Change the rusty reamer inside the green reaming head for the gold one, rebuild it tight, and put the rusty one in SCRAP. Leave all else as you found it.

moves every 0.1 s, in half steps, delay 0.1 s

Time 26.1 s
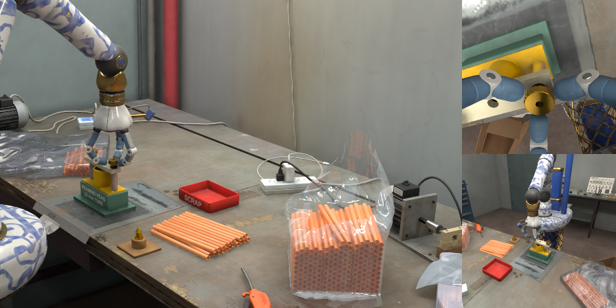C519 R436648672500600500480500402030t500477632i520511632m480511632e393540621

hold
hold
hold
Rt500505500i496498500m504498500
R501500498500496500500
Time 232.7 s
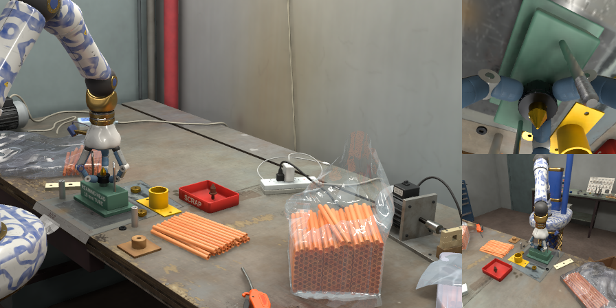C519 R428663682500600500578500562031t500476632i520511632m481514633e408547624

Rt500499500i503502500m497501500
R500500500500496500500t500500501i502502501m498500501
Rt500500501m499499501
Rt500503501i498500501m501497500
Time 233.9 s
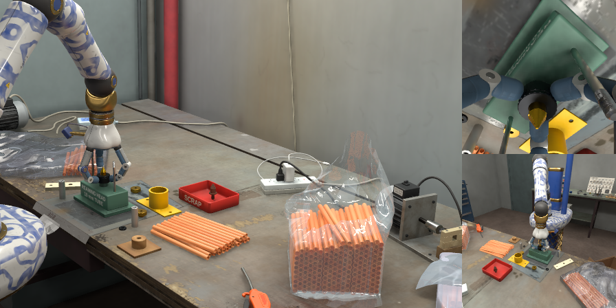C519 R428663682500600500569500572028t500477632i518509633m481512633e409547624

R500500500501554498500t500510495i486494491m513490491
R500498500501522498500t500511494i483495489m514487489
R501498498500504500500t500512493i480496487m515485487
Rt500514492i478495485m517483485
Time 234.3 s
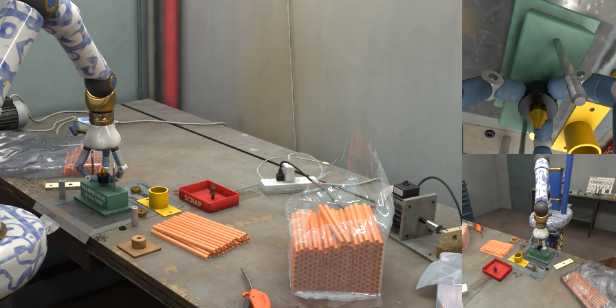C519 R428663682500600500588500548026t500479632i519506632m483514632e406547625

Rt500514491i477495484m517482484
hold
Rt500511494i482496489m514486489
Rt500504498i493499497m505495497
R500498500500498500500t500499500i501500500m500500501
R500498500500494500500t500498500i501501500m499501500
R500500500500482500500t500498500i502501500m498501500
R500500500500450500500t500498500i502502500m497501500
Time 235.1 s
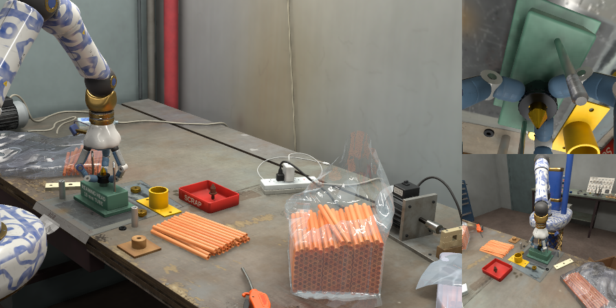C519 R428663682500600500587500549029t500477632i521506633m483515633e406547625

R501500498500424500500t500496500i503502500m496502500
R501500498502442501500
R500500500t500498500i502503500m498500500
Ri501504500m498498500
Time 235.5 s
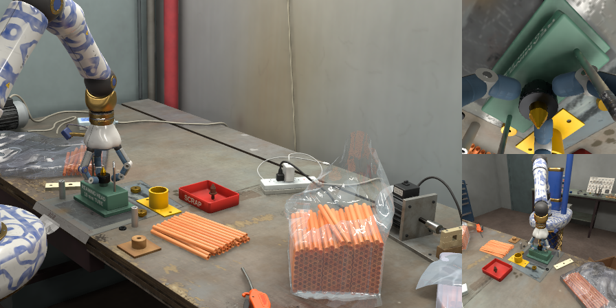C519 R428663682500600500561500579036t500474632i523508633m479517633e409547623

hold
Rt500504501i496501500m501495500
Rt500506501i495499500m504495500
Rt500505500i495499500
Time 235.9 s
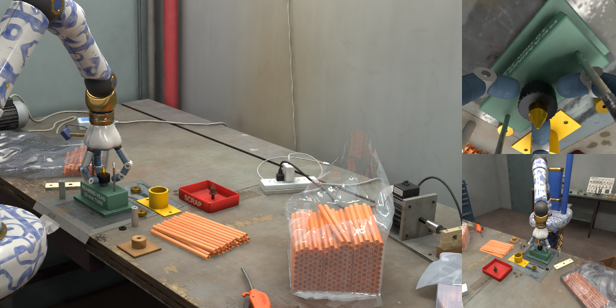C519 R428663682500600500560500580036t500474632i523512633m478515633e409547623

R500498500500502500500t500504500i495498500m505497500
R500498500500504500500t500498500i495498500m501500500
R500500500500510500500t500499499i499500499m502499499
R500500500500522500500t500507495i490494493m511493492
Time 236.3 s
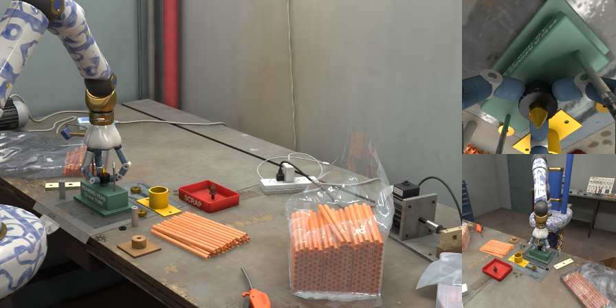C519 R428663682500600500561500579028t500477634i518511633m481511634e409547623

R500500500498550499500t500514492i483490487m519489486
R500500500498572499500t500511494i484492489m516490488
R498498499500554500500t500512493i481492487m517488487
Rt500514491i478492484m518486484
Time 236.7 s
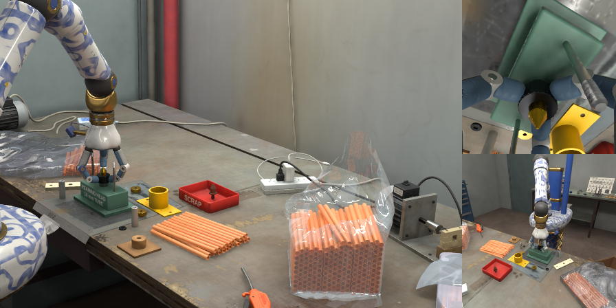C519 R428663682500600500583500556026t500478632i519508632m483512632e407547625

R498498499500504500500t500516490i476492482m520483482
Rt500518488i473491479m522481479
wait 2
Rt500509495i485495491m513489491
Rt500499500i499500500m501500500
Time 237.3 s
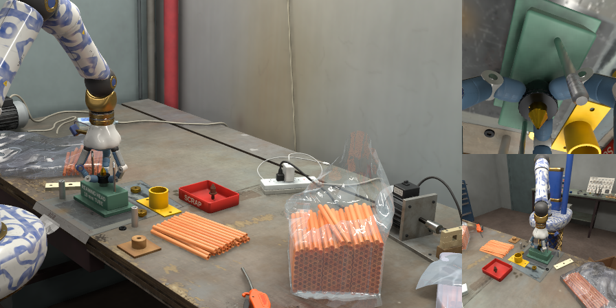C519 R428663682500600500588500548026t500479632i519507632m484514633e406547625

Ri501500500m499500500
R500498500t500498500i502501500m498501500
Rt500498500
Rt500497500i502502500m498500500
Rt500492500i507506500m492502499
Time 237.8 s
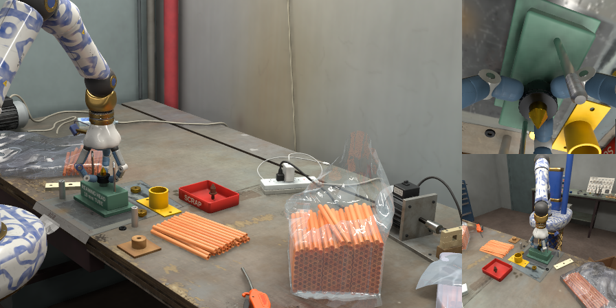C519 R428663682500600500588500548030t500476632i521508632m482515633e406547625

Rt500489505i511509506m487504505
Rt500490506i509508506
hold
Ri502503501m497500502
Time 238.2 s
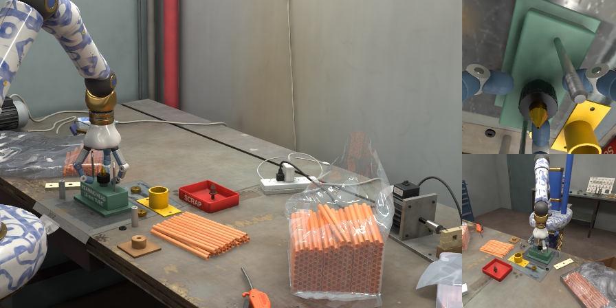C519 R428662682500600500588500548052t500466636i530516637m471518637e406547625

hold
hold
hold
R500490500
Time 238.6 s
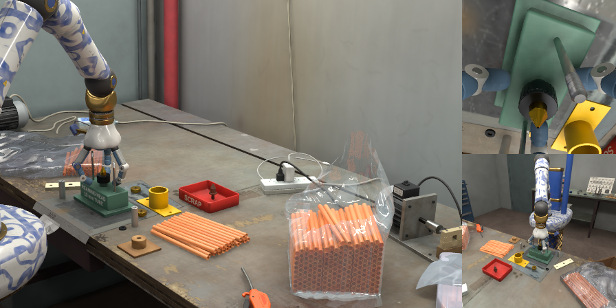C519 R428662682500600500588500548057t500464638i532518638m468519639e406547625

R502470501
R509446500
R521426498500496500500
R540422498500492500500
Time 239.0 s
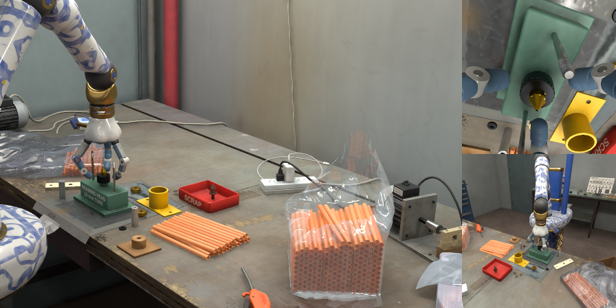C519 R429657682500600500588500548057t500463638i532519638m468518639e405545622

R562434499500490500500
R581460499499486502500
R593484497500484500500
R593512497500484500500
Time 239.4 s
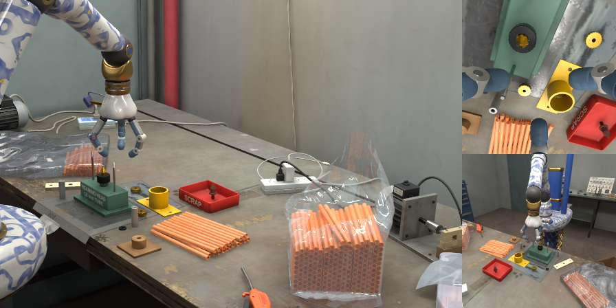C519 R440643682500600500584500554058t500463638i532519638m468518639e408543618

R587538497500484500500
R570562496500488500500
R549580498501492498500
R527578499
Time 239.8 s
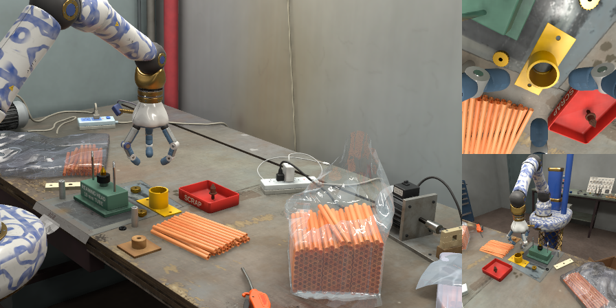C519 R458650681499600500578501563058t500463638i532519638m468518639e419551621

R512564499501498498500
R503542499
R500518500
hold
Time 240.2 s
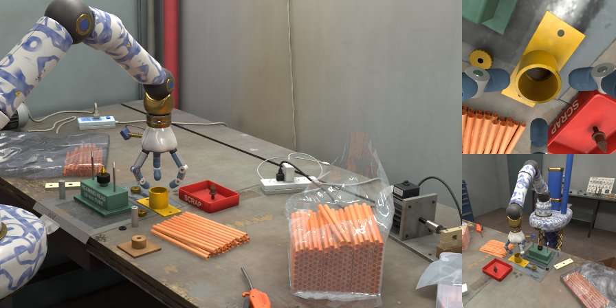C519 R462664681500600500576500565058t500463638i532519638m468518639e424557625

hold
hold
R500514500
R500528500
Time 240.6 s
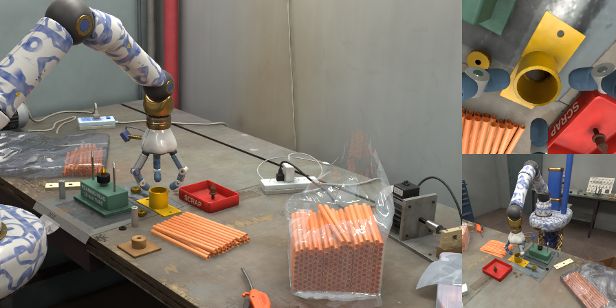C519 R462664681500600500576500565058t500463638i532519638m468518639e424557625

R498542499
R498544499500502500500
R499538497
R500524500
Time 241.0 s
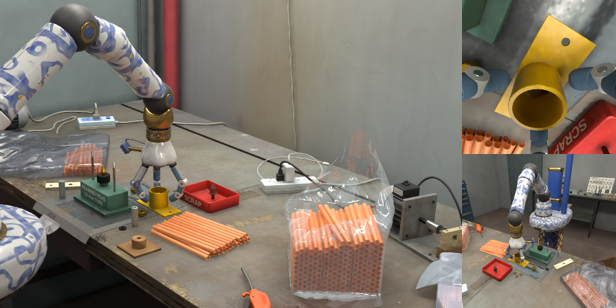C519 R462673681500600500577500564058t500463638i532519638m468518639e425561627

R500512500
hold
hold
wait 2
Rt500502498i497498497m502499497
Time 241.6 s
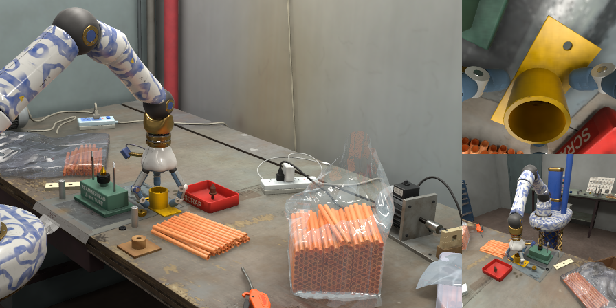C519 R462675681500600500577500564058t500463638i532519638m468518639e426563628

Rt500505494i495497494m504498494
Rm504498495
Ri496498497m504498497
Ri496498499m504498499
Rt500501500i496498500m504498499
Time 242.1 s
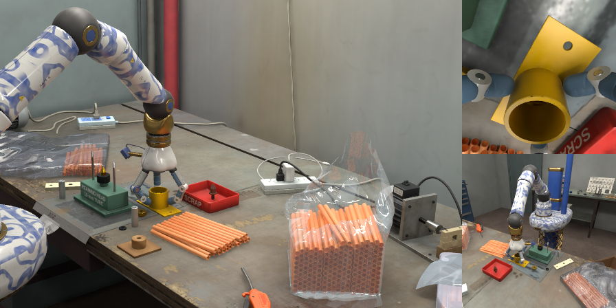C519 R462675681500600500577500564047t500468633i527516632m473516633e426563628

Rt500502500i496498500m505497499
Rt500501501i501500500m500499500
Rt500502501i496498498m504497498
Rt500505499i492495496m509495496
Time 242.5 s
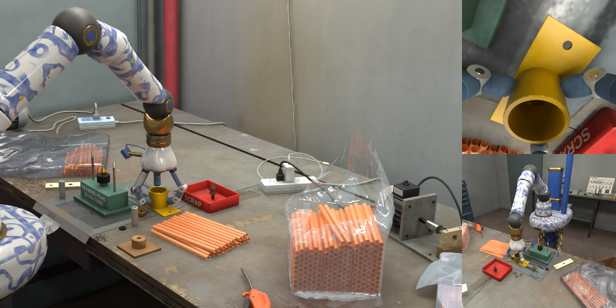C519 R462675681500600500577500564043t500468633i525514633m475515633e426563628

R501498498t500508497i488493494m512493493
R501494498m511494494
R500488500i489495495
R500484500
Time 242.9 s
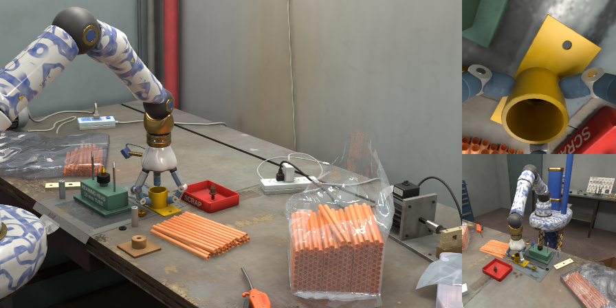C519 R462675681500600500577500564041t500469634i524513632m476513632e426563628

R500482500i490495495
R498488499m510495495
hold
R500498500
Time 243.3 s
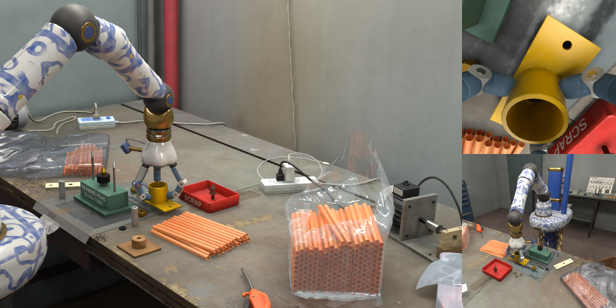C519 R462672681500600500577500564041t500469634i524513632m476513632e425561627

hold
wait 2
R500478500
R497454501
R491428500
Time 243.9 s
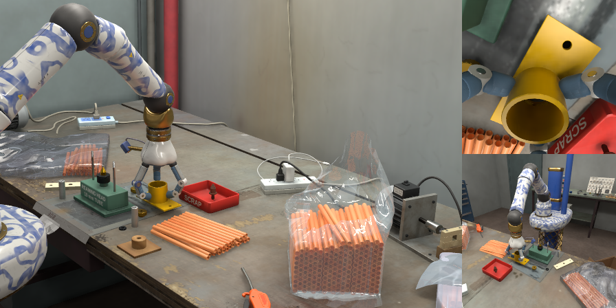C519 R462670681500600500577500564041t500469634i524513632m476513632e425560626

R484412502t500508496m510495496
R469406502
R451412502
R433428503
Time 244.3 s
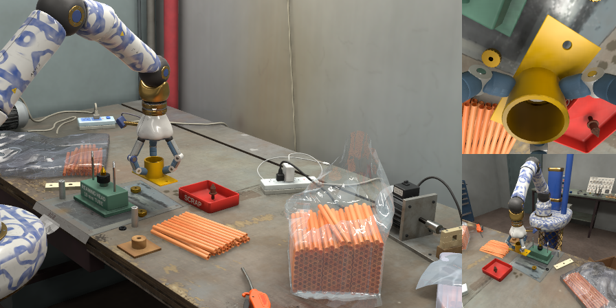C519 R458653681500600500577500564041t500469633i524513632m476514632e419551622

R418442503
R408456506500498500500
R406468505
R416484502
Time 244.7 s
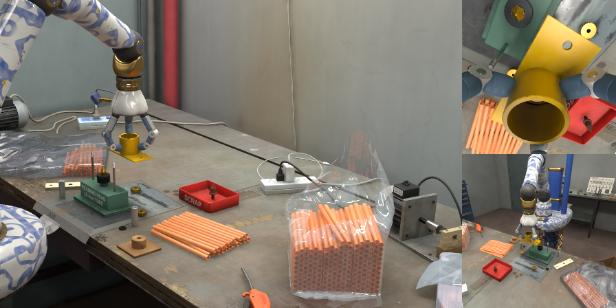C519 R442640682500600501577499564041t500470633i524513632m476514633e408542617

R434496502
R462508501
R488514501
R500512500499500502500
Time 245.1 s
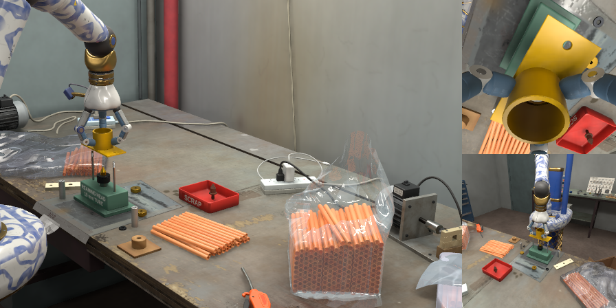C519 R428639682501600501576499565041t500470633i524513632m476514633e402539615

hold
hold
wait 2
R500500500
R500504500
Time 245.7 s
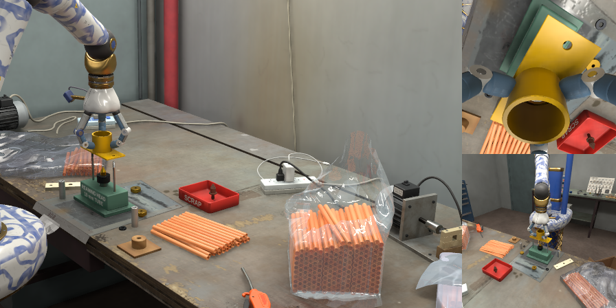C519 R428640682500600500576500565041t500470633i524513632m476514633e403539616

R500508500
R500510500
R500510500
R501510498
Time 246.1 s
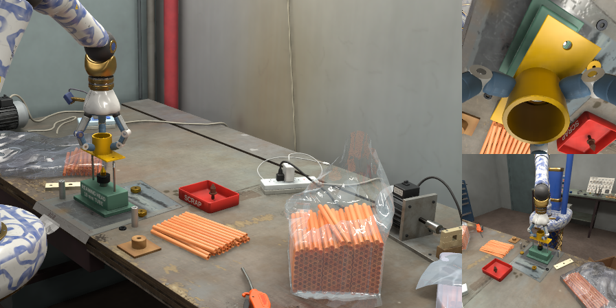C519 R428642682500600500576500565041t500470633i524513632m476514633e403540616

R501510498
R500510500
R500510500
R500506500
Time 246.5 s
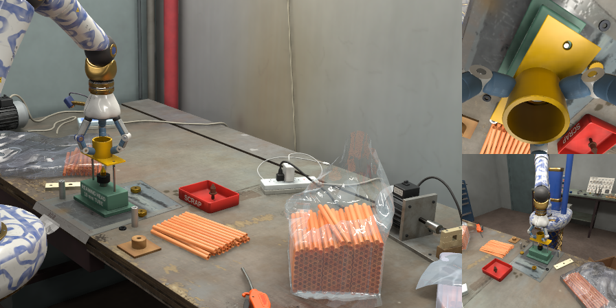C519 R428644682500600500576500565041t500470633i524513632m476514633e403540617

hold
hold
R500516500e511506505
R500532500
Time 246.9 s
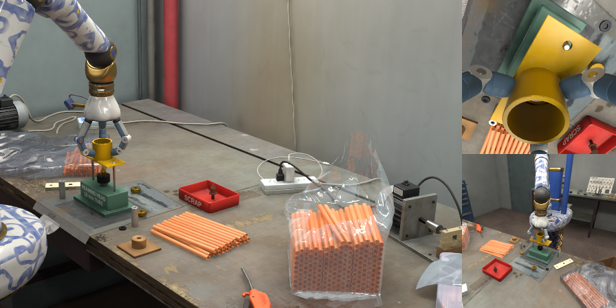C519 R428645682500600500576500565041t500470633i524513632m476514633e403541617

R500546500
R498548499t500508496i491495496
R498548499
R500546500
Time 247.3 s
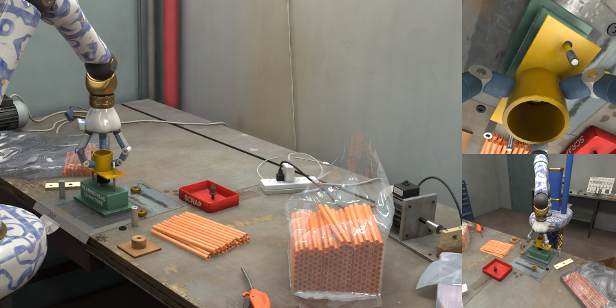C519 R428654682500600500576500565041t500470633i524513632m476514633e406544621

R501538498
R501526498
R500512500
hold
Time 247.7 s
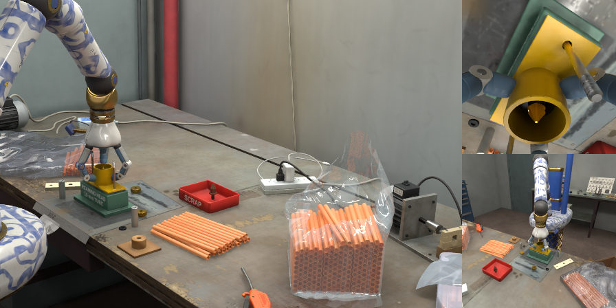C519 R428662682500600500576500565041t500470633i524514632m476514633e408547624

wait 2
Rt500504498i495497498m505497498
Rt500499500i499500500m501500500
Ri501500500m499500500
Rt500499500i501501500m499501500
Rt500498500i502501500m498501500
Rt500498501i502501500m498501500
Rt500494506i507504506m493504506
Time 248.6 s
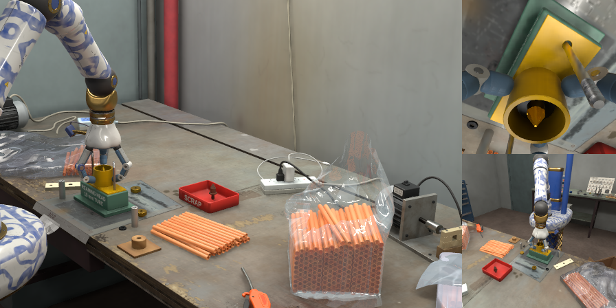C519 R428662682500600500576500565046t500467633i526515633m474515633e408547624

Rt500496505i506504506m494503505
Rt500498503m496502504
Ri501501501
hold
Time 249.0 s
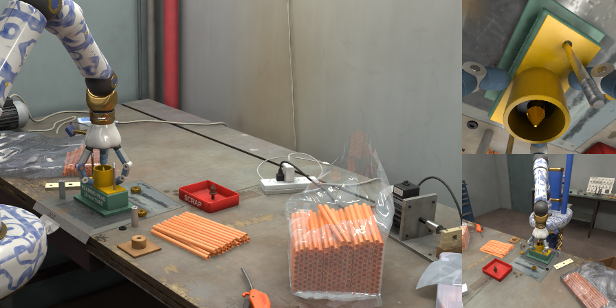C519 R428662682500600500576500565058t500463638i532519639m468518638e408547624

hold
R500488500
R500466500
R498438499500498500500t500500501
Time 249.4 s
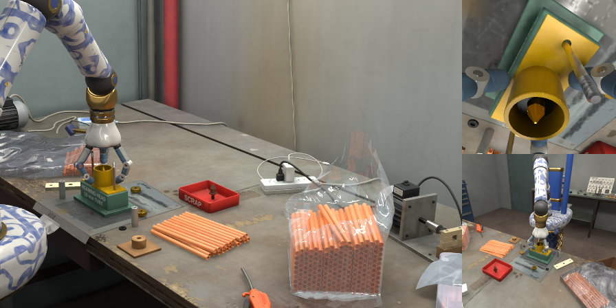C519 R428661682500600500576500565058t500463638i532519638m468519638e408547624

R495414502500494500500
R482404507500480500500
R459410513498458499500
R437440520498432499500
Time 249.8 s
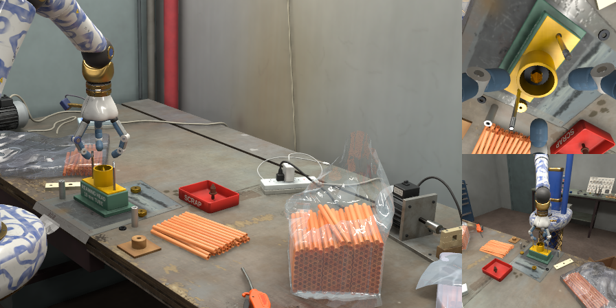C519 R426643683500600501569499572058t500463639i532519638m468519638e404541617

R416482527499412502500
R414524528499406502500
R419556526499412502500
R435576519500430500500
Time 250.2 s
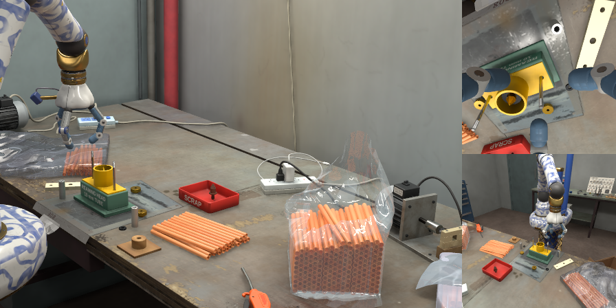C519 R409641688500600500514500599058t500463639i532519638m468519638e401539617

R455590513502452501500
R471588507502472501500
R486574503500488500500
R496548500500496500500
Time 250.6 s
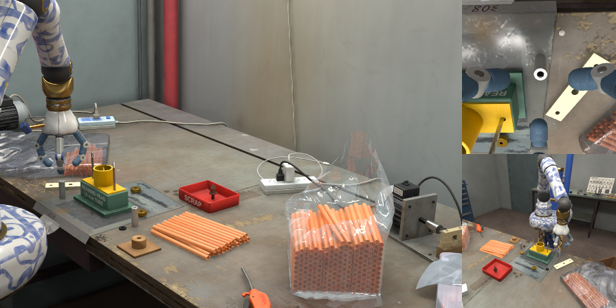C519 R400659691500600500482500598058t500463639i532519638m468519638e402546626

R500522500
hold
hold
hold
hold
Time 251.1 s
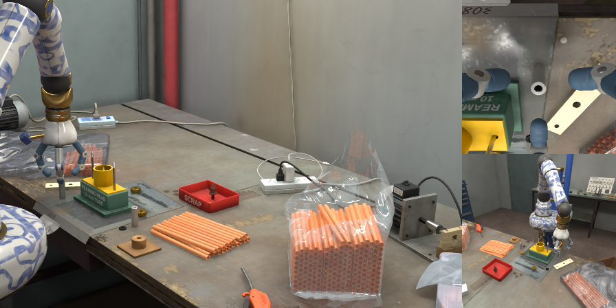C519 R400664691500600500482500598058t500463639i532519638m468519638e402549629

R500506500t500502498i498498497m503499497
R500516500t500508494i493496494m507496494
R500520500t500511494i490494495m510494495
R500520500i490495497m510494497
R499518502i494497499m506497499
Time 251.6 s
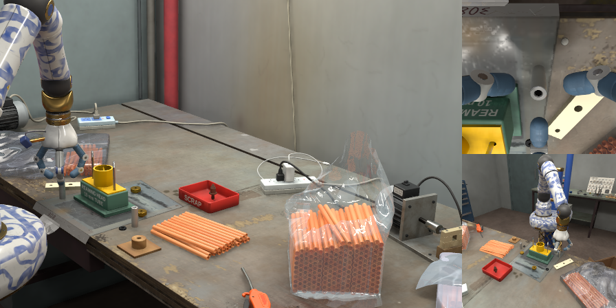C519 R400667691500600500482500598044t500471634i526515634m474515634e403550631

R499520502t500502500i496498500m504498500
R500520500t500503500i498499500m502499500
R501520498t500498501
R500520500t500502500
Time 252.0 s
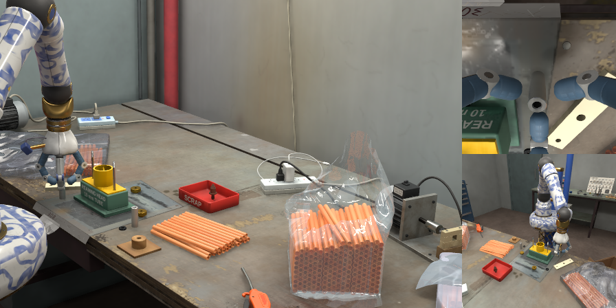C519 R400671691500600500482500598030t500476633i520512633m480512633e403553633

R500520500
R500520500
R501518498
R500512500t500501500
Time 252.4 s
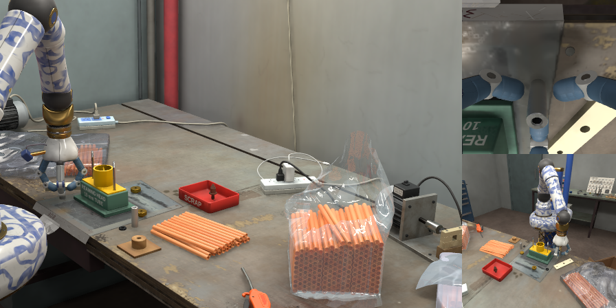C519 R400675691500600500482500598029t500477633i519511633m481511633e403555635

hold
hold
hold
Rt500505500i495497500m505497500
hold
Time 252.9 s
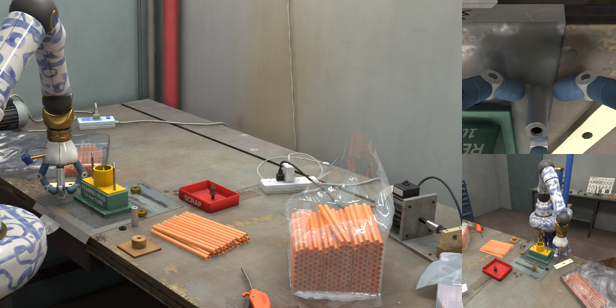C519 R400677691500600500482500598028t500478633i519511633m481511633e403556636

Rt500505500
Rt500504500i495497500m505497500
Rt500504500i495497500m505497500
Rt500504500i495497500m505497500
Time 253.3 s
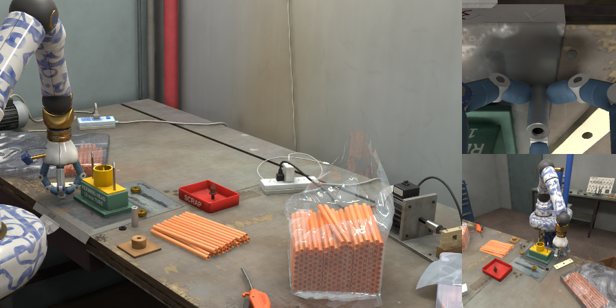C519 R400677691500600500482500598014t500484633i513508633m487508633e403556636

Rt500500499i499499499m501499499
Rt500502497i496497496m504497496
Rt500505495i492496493m508496493
Rt500507496i491495493m509495493
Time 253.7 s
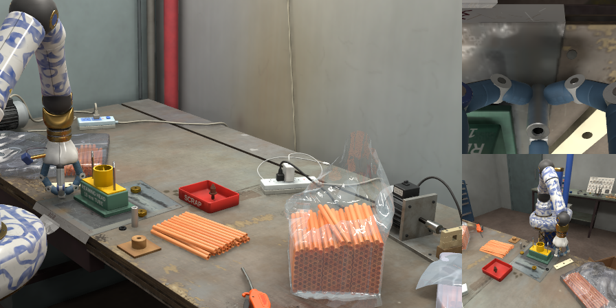C519 R400677691500600500482500598011t500485632i512506633m488506633e403556636

R500496500
R500490500i492495495m508496495
R500486500t500505497
R500482500
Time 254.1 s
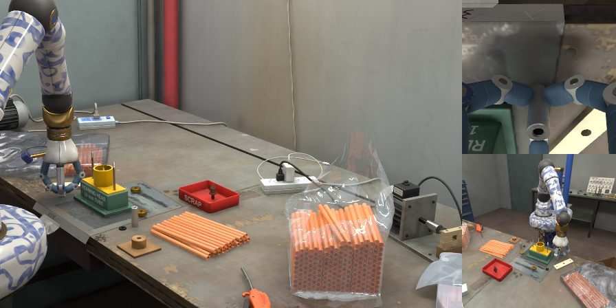C519 R400675691500600500482500598010t500486632i511507632m489506632e403555635

R500484500
hold
hold
hold
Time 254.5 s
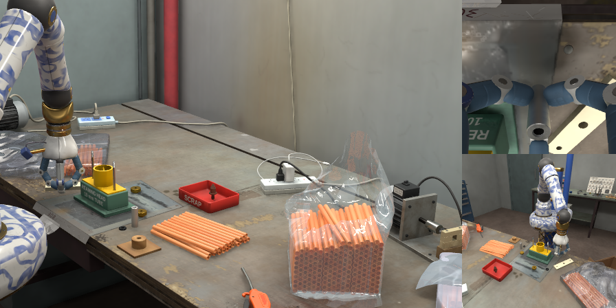C519 R400673691500600500482500598010t500486632i511507632m489506632e403554634

R501476498
R503450499500502500500
R509424500500506500500
R516408503500512500500
